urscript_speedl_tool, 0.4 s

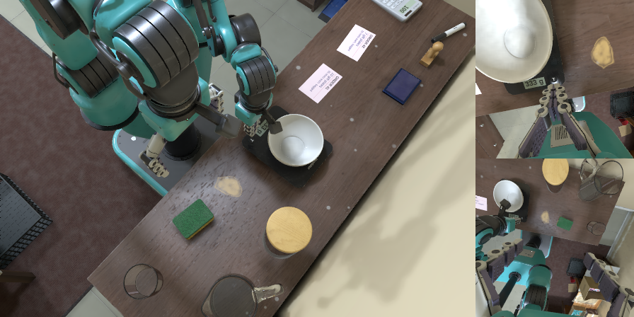R -83 550 228, 0 100 0, -65 0 -76, 116. L 34 870 401, 0 100 0, -65 0 -76, 0. Camera 1760, 0 94 34, 100 0 0

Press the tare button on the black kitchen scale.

speedl(in_tool([0.000, 0.000, 0.000, 0.00, 0.00, 0.00]), a=5) # right
rq_move(0) # right
speedl(in_tool([0.001, 0.001, 0.088, 0.00, 0.00, 0.00]), a=5) # left
rq_move(255) # left
